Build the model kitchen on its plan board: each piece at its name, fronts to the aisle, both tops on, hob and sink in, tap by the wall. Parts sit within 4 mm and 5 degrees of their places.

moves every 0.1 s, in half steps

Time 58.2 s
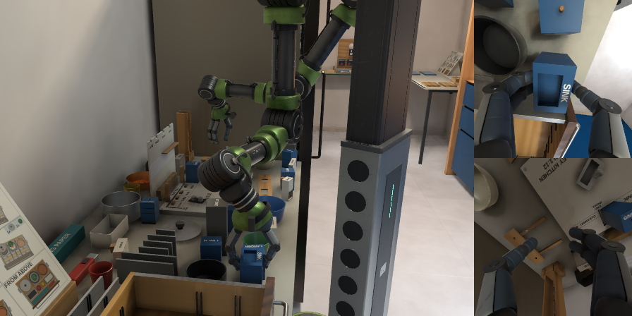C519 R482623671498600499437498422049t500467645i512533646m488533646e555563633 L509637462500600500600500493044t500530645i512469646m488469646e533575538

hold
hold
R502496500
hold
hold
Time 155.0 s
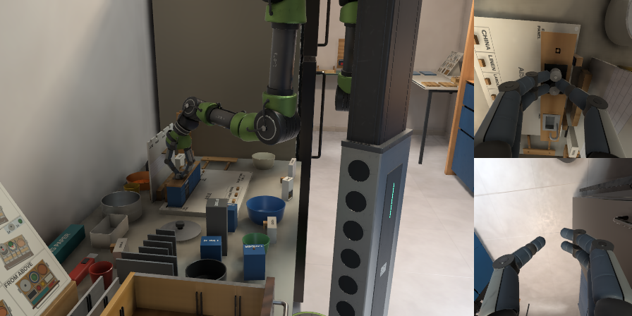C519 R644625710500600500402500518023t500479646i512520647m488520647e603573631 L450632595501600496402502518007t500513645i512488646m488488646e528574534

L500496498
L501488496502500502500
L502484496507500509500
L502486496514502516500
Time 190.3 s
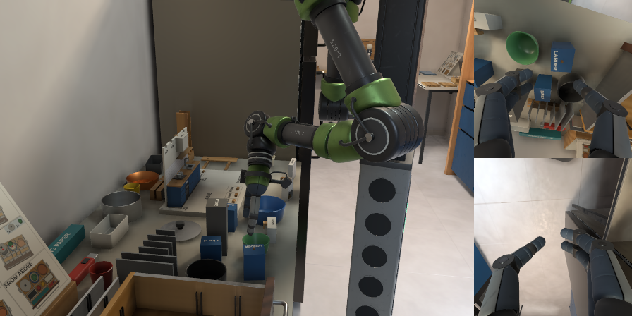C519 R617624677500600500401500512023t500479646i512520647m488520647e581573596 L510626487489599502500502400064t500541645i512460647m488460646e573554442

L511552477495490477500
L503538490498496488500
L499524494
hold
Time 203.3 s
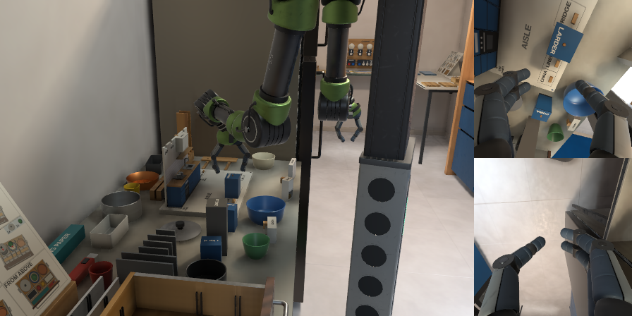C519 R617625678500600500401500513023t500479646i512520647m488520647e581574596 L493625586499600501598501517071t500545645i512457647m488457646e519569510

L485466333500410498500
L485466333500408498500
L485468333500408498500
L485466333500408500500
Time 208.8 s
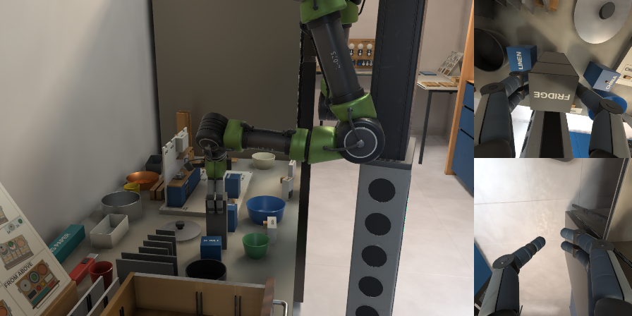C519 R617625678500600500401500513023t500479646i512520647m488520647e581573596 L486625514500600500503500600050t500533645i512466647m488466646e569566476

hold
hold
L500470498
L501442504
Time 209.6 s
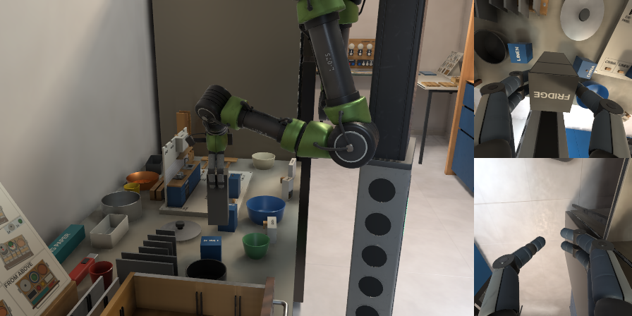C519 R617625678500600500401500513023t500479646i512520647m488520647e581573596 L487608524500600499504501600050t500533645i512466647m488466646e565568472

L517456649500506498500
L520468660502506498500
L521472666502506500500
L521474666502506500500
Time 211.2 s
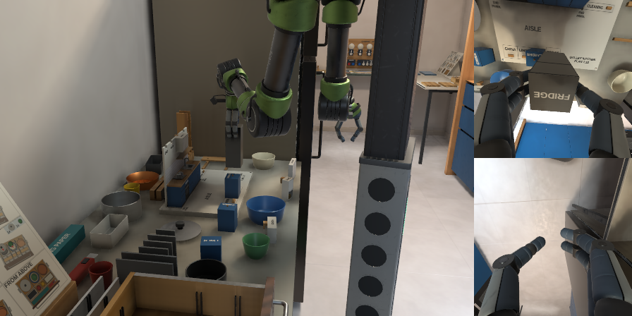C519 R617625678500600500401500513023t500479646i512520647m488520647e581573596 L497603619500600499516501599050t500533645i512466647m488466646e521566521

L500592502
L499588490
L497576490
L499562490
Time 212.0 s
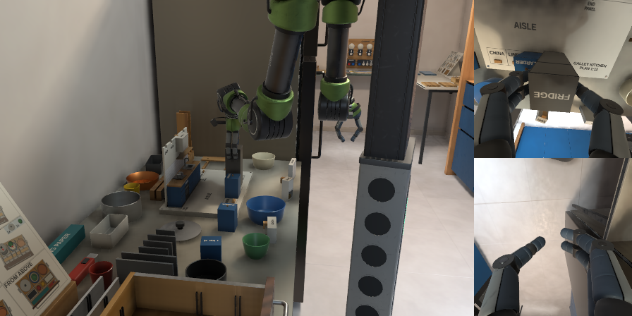C519 R617625678500600500401500513023t500479646i512520647m488520647e581573596 L497622618500600499516501599050t500533645i512466647m488466646e522567519

hold
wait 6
L501498494498500500500
L501500494
L501502494498500502500
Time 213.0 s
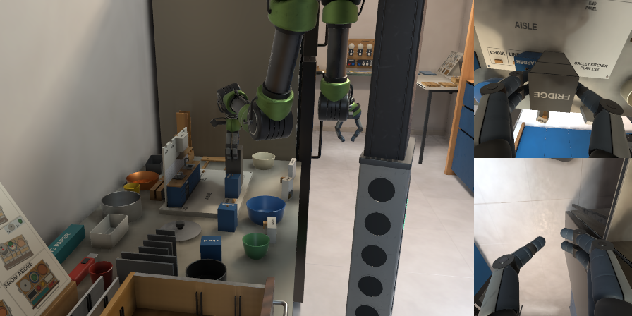C519 R617625678500600500401500513023t500479646i512520647m488520647e581573596 L497622617500600499516501599050t500533645i512466647m488466646e522567519

L501504496
L502504496
L502506496
L502508496
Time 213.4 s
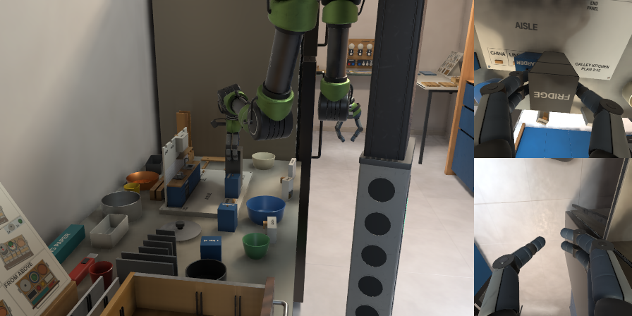C519 R617625678500600500401500513023t500479646i512520647m488520647e581573596 L497623617499600498516502599050t500533645i512466647m488466646e522567519

L501510496
L500510498
L500510498
hold
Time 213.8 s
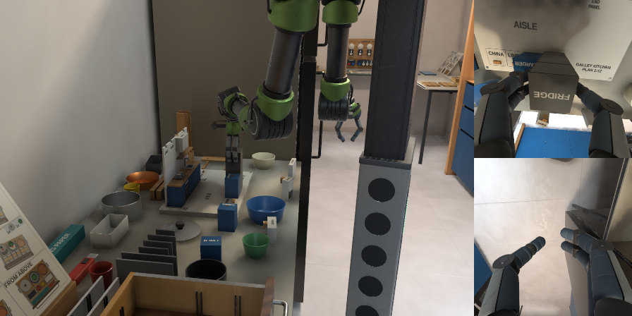C519 R617625678500600500401500513023t500479646i512520647m488520647e581573596 L497625617499600498516502599050t500533645i512466647m488466646e522567519

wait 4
L501498496t500489498i500510498m500510498
Lt500499500i500501500m500501500
Lt500501500i500498500m500498500
Lt500502500i500497500m500497500
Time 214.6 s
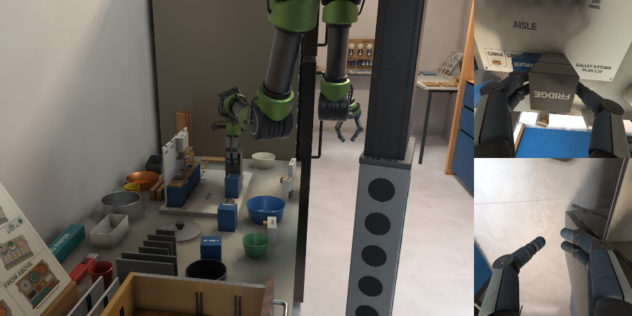C519 R617625678500600500401500513023t500479646i512520647m488520647e581573596 L497625617499600498516502599053t500534645i512464647m488465647e522567519

Lt500503500i500496500m500496500
Lt500503500i500497500m500497500
Li500499500m500499500
Lt500502500
R487498494500496500500 L502488496t500504500i500498500m500498500
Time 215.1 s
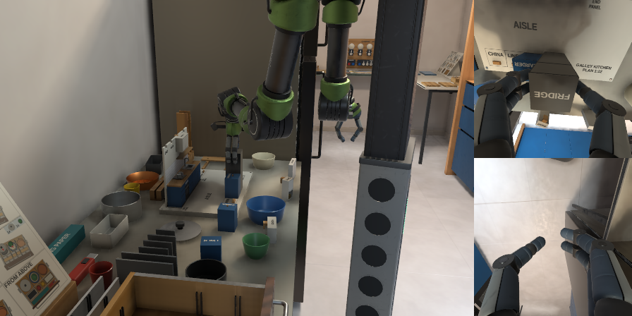C519 R617625678500600500401500512023t500479646i512520647m488520647e581573596 L497625617499600498516502599060t500538645i512461647m488461646e522567519

R461498487500486500500 L502470496
R424498476500474500500 L502448498t500503500
R388498465500462500500 L500432498
R360498458500454500500 L501428496i500499500m500499500
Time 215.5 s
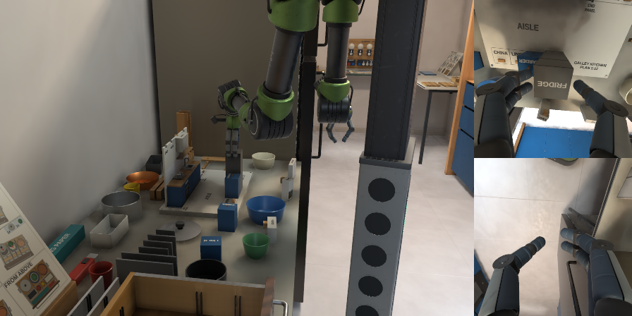C519 R605625675501600500400501498023t500479646i512520647m488520647e579574590 L497618617499600498516502599064t500541645i512460647m488460646e522567519

R347498454500450502500 L501434496
R341498453500446502500 L501450496
R339498453500446502500 L502470498
R339500453500446502500
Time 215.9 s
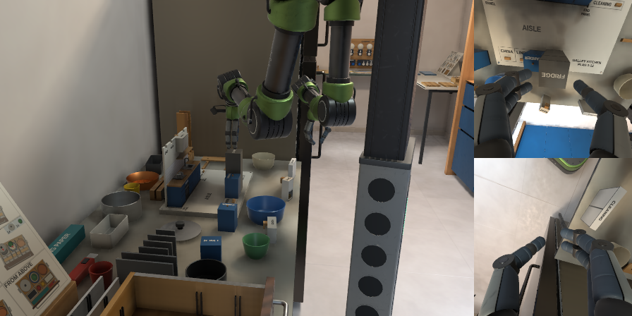C519 R579625668501600500405501470023t500479646i512520647m488520647e580574579 L497610617499600498516502599065t500541645i512459647m488459646e522567519

R339500451500446502500
R341498451499446504500
R343498451499446504500
R360498458499452504500
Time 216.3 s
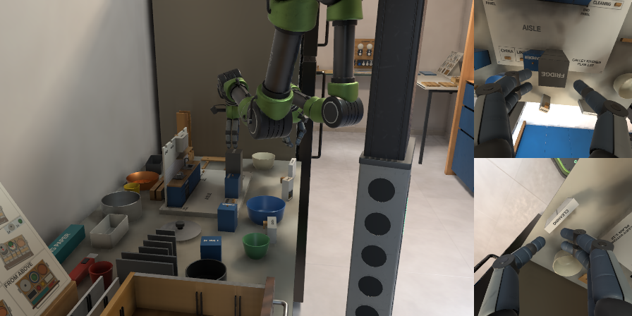C519 R554625661501600500418501443023t500479646i512520647m488520647e584574576 L497610617499600498516502599065t500541645i512459647m488459646e522567520

R388498465500462502500
R424498476500474502500
R457498486
hold
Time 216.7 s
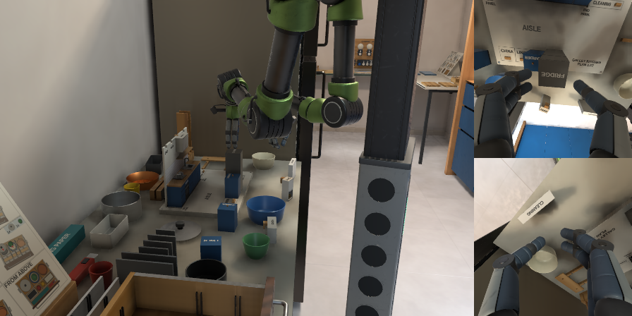C519 R542625657501600500426500432023t500479646i512520647m488520647e584574579 L497610617499600498516502599065t500541645i512459647m488459646e522567520

hold
hold
hold
B499497502
B496489508
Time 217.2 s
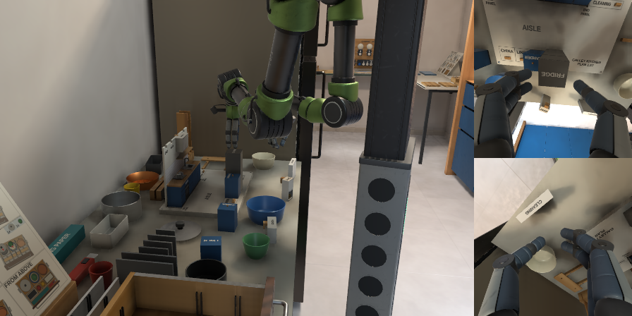C519 R542625657500600500427500432023t500479646i512520647m488520647e584574579 L497610617499600498516502599065t500541645i512459647m488459646e522567520

B491477516
B487466524
B484456531
B482449536
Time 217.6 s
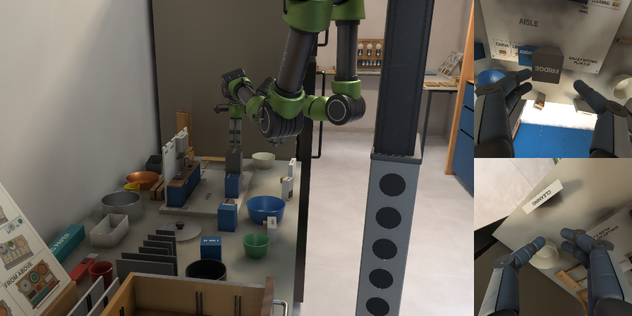C519 R543624664500600500431500427023t500479646i512520647m488520647e591574590 L501610621499600498509502600065t500541645i512459647m488459646e533567526

B480445539
B480444539
B480446538
B482450536
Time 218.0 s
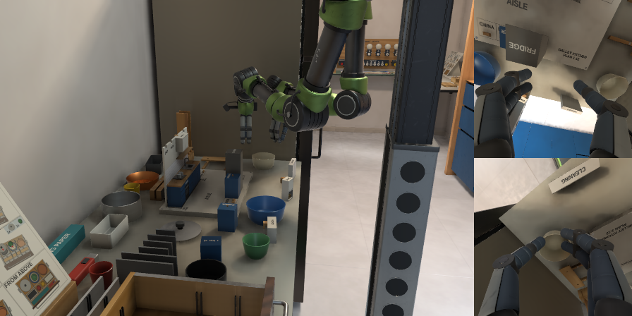C519 R545625680500600500440500420023t500479646i512520647m488520647e600574610 L508610632499600498497502600065t500541645i512459647m488459646e550567540

B485458531
B488467524
B492478516
B496490507
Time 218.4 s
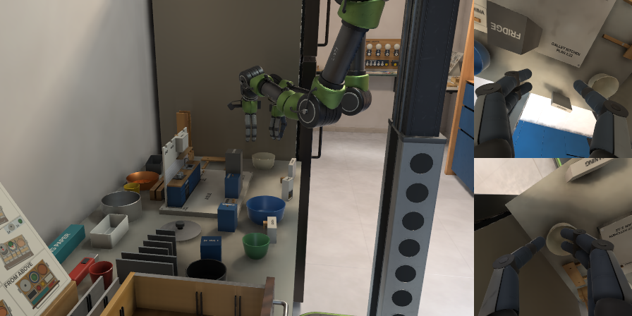C519 R544625689500600500447500415023t500479646i512520647m488520647e605574623 L511610639499600498490502599065t500541645i512459647m488459646e560567550

hold
hold
hold
R504500501
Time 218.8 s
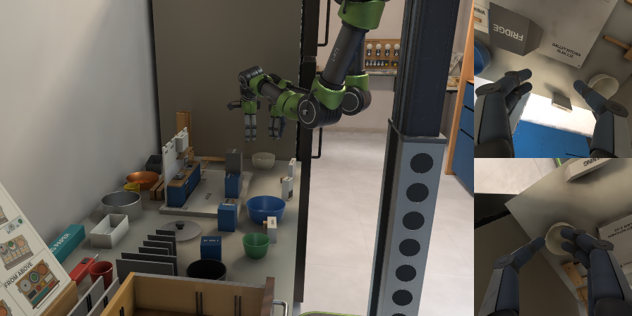C519 R544624687500600500447500415023t500479646i512520647m488520647e605574624 L511610637500600498490502599065t500541645i512459647m488459646e560567550

hold
hold
hold
hold
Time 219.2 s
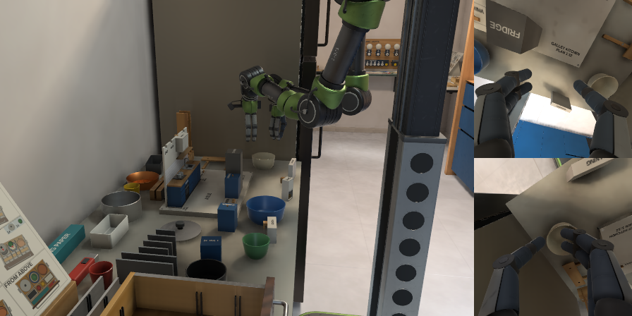C519 R544625689500600500447500415023t500479646i512520647m488520647e606574624 L511610639499600498490502599065t500541645i512459647m488459646e561567550

hold
hold
hold
hold
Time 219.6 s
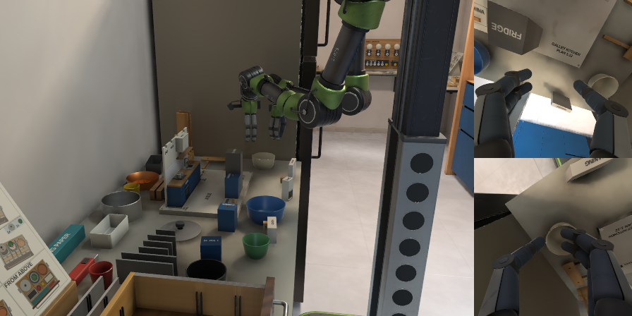C519 R544625688500600500447500415023t500479646i512520647m488520647e606574624 L511610638500600498490502599065t500541645i512459647m488459646e561567550

L500482488
L496468469
L487476430
L480496389500502500500
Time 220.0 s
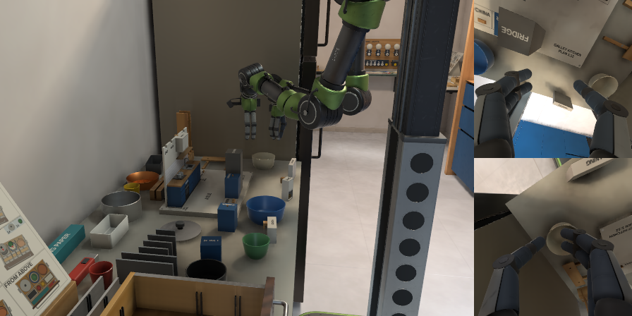C519 R544625689500600500447500415023t500479646i512520647m488520647e606574624 L510607635499600498490502599065t500541645i512459647m488459646e561568548

L474514357
L472522343500504500500
L471526337
L471528337500504500500
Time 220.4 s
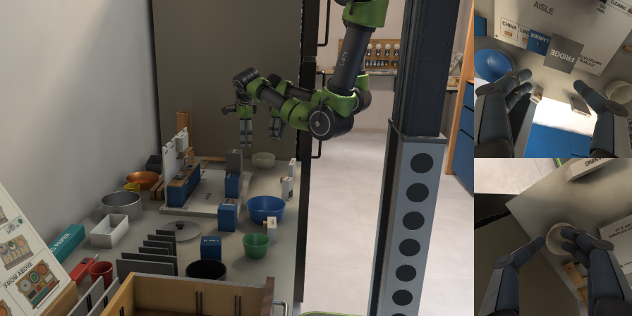C519 R544625688500600500447500415023t500479646i512520647m488520647e606574624 L506610611499600499491501600065t500541645i512459647m488459646e567572534

L471528337
L471528337500504500500
L471528337
L471528335500504500500
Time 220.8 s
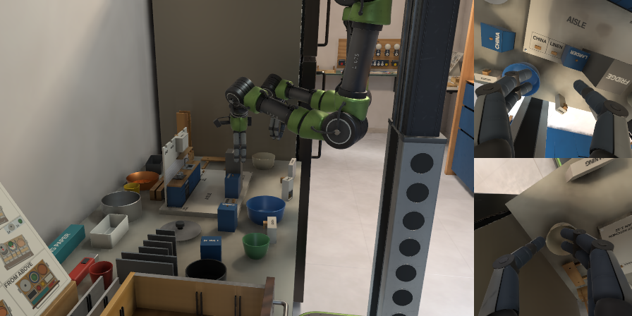C519 R544625688500600500447500415023t500479646i512520647m488520647e605574624 L501614586500600499493501600065t500541645i512459647m488459646e574574524

L469528335
L469528337
L469528337500502500500
L469528337500504500500
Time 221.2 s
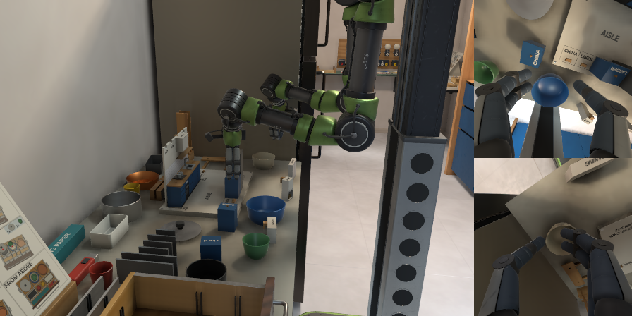C519 R544625688500600500447500415023t500479646i512520647m488520647e605574624 L495619560500600500494500600065t500541645i512459647m488459646e579574520

L469528337
L471528335498504500500
L469528335
L469528335498504500500
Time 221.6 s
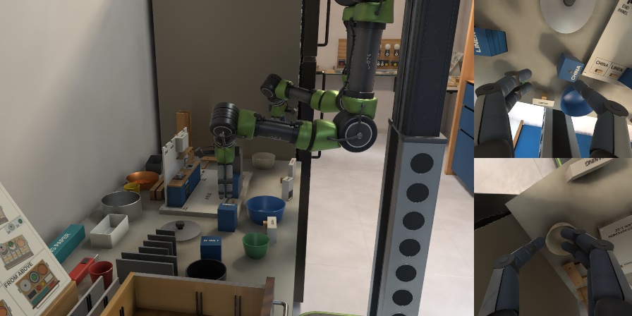C519 R544625688500600500447500415023t500479646i512520647m488520647e605574624 L490624534500600501496499600065t500541645i512459647m488459646e577574520

L469528335
L469528337
L470532345498502500500
L474534361498502500500
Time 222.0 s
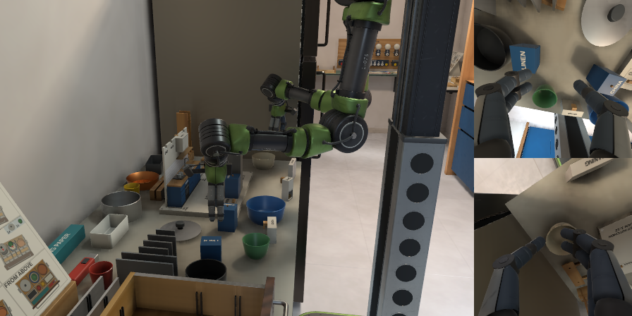C519 R544625688500600500447500415023t500479646i512520647m488520647e605574624 L485628509500600501498499600065t500541645i512459647m488459646e569573516

L483536401
L491534442498502500500
L497528475
L501518492
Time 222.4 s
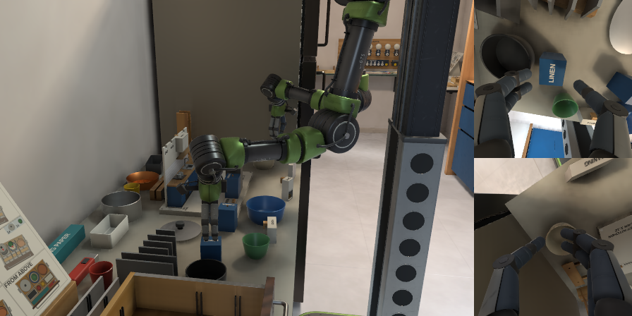C519 R544625688500600500447500415023t500479646i512520647m488520647e606574624 L483634496500600501499499600065t500541645i512459647m488459646e563572512

L500508498
hold
hold
hold
hold
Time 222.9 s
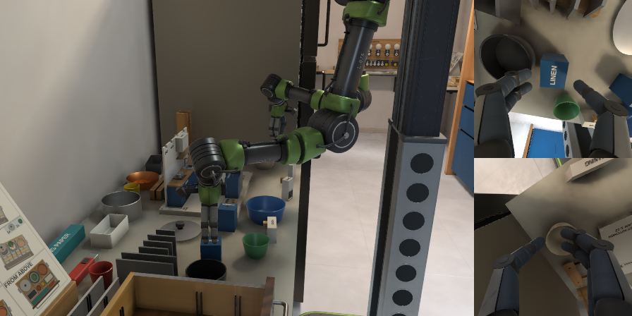C519 R544625688500600500447500415023t500479646i512520647m488520647e606574624 L483635496500600500499500600065t500541645i512459647m488459646e562572512

hold
L502500502
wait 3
L502498500
hold
hold
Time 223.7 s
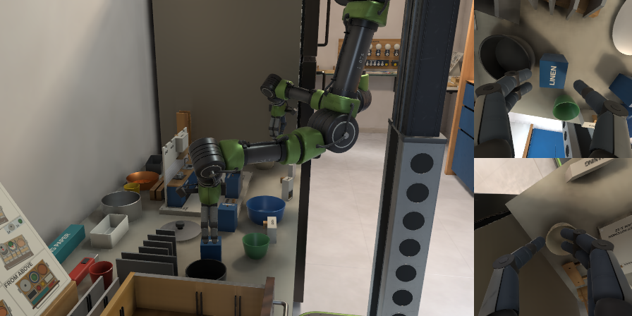C519 R544625688500600500447500415023t500479646i512520647m488520647e606574624 L483635496500600500499500600065t500541645i512459647m488459646e562572512

L502522500
L502544500
L502556500
L502552498
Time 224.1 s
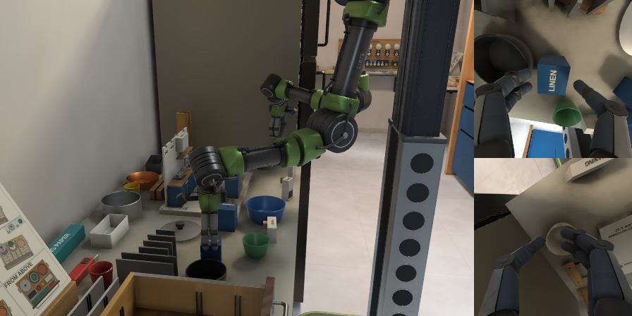C519 R544625688500600500447500415023t500479646i512520647m488520647e606574624 L483642496500600500499500600065t500541645i512459647m488459646e562572512

L502536498
hold
hold
Lt500495500i500504500m500504500
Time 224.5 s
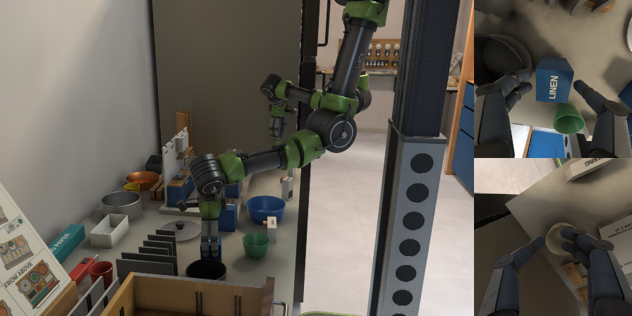C519 R544625688500600500447500415023t500479646i512520647m488520647e606574624 L483645496500600500499500600065t500541645i512459647m488459646e561572511

Li500505500m500505500
Lt500495500i500505500m500505500
Lt500495500i500505500m500505500
Lt500495500i500505500m500505500
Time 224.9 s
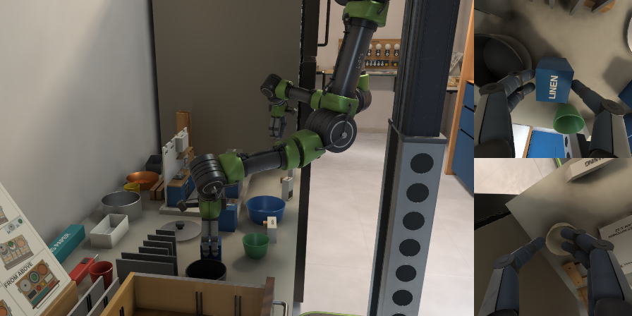C519 R544625688500600500447500415023t500479646i512520647m488520647e606574624 L483645496500600500499500600053t500535645i512465647m488465646e561572511

Lt500495500i500505500m500505500
Lt500496500i500505500m500505500
Lt500500501i500505500m500505500
Lt500499500i500501500m500501500
